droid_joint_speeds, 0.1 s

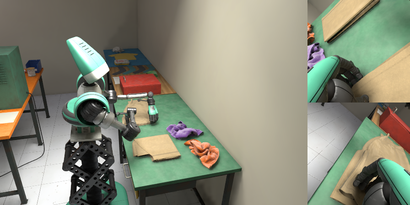R joints 53 -3 -87 82 55 -46 -8, 288 271 818, -1 11 -99, 0 99 11, 42, tips 15 5 124, 21 62 126, 4 62 125, -13 59 122, -28 66 109. L joints 34 37 -23 74 75 -89 -82, 486 272 816, 0 6 -100, 0 100 6, 29, tips 15 -25 124, 21 -74 126, 4 -64 126, -12 -61 122, -28 -62 109. Torso joints 297. Base. Camera 71 -1448 1841, 22 87 -43, 97 -24 1

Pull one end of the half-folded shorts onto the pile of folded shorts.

[0.09, -0.04, -0.08, -0.04, 0.05, 0.05, 0.06, 0.76, 0.000, 0.000, 0.000, 0.000, -0.019, 0.001, 0.000, -0.014, 0.000, 0.000, -0.019, 0.000, 0.005, -0.017, 0.000, 0.01, 0.01, 0.01, 0.00, 0.01, -0.01, 0.00, 0.80, 0.000, -0.010, 0.000, 0.000, 0.013, 0.001, 0.000, 0.015, -0.002, 0.000, 0.019, 0.001, -0.001, 0.016, 0.000, -0.005, 0.000, 0.000, 0.00]
